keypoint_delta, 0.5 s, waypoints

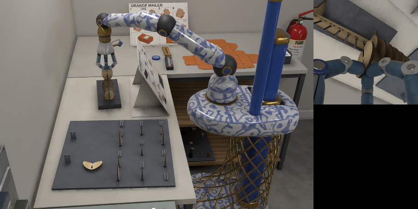R -250 837 1679, -1 100 -3, 17 -3 -99, 1, tips 0 -10 132, 6 6 131, -5 6 131. Base. Camera 1030, 0 53 85, 100 -1 0

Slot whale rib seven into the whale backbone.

R499543499501499496500500505t500499500i501500500m499500500
